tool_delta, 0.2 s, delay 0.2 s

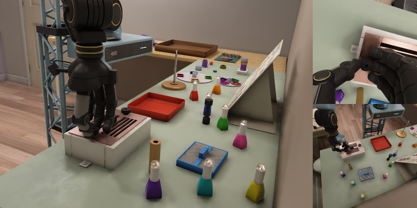R -141 313 626, 0 100 1, 23 -1 97, 21, tips 0 -20 175, 30 18 177, 0 24 179, -30 18 177. Camera 407, 2 36 93, 100 -6 0

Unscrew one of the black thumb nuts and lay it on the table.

R498501498500501414485t500507498i500500500m500490497r500500500
